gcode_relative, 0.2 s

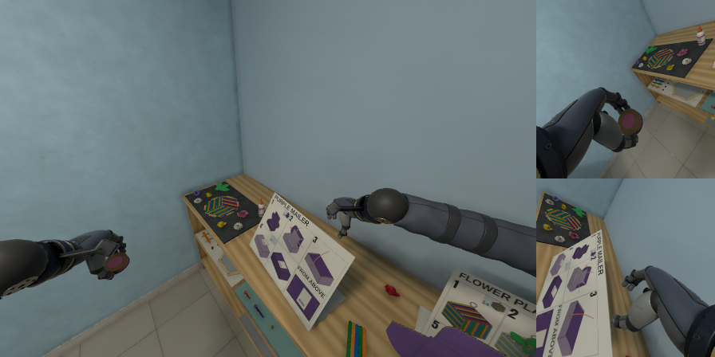R 484 -361 322, 15 -1 -99, 96 -23 15, 58, tips 15 10 124, 24 83 126, 6 83 126, -10 40 66, -21 39 60. L 531 258 327, 18 0 -98, -98 0 -18, 47, tips 15 -15 124, 23 -77 126, 6 -76 125, -10 -41 60, -22 -41 55. Base. Camera 137 -27 726, 84 -26 -48, -29 -96 0

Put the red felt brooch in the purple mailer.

T1 G91 G1 X-19.5 Y-44.5 Z-1.5 A0.2 B0.8 C-6.0 S57.9
T2 G91 G1 X0.0 Y0.0 Z0.0 A0.0 B0.0 C0.0 S32.3
